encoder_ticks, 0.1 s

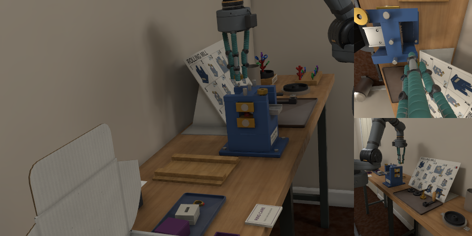R joints 42 -69 17 93 -24 82 -126, 488 55 218, 0 -1 -100, 77 64 0, 26. Torso joints 742. Base. Camera 82 1393 511, 41 -87 -28, -91 -39 -12
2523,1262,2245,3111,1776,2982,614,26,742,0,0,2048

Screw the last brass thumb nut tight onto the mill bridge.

2526,1260,2245,3116,1781,2973,616,19,743,0,0,2048
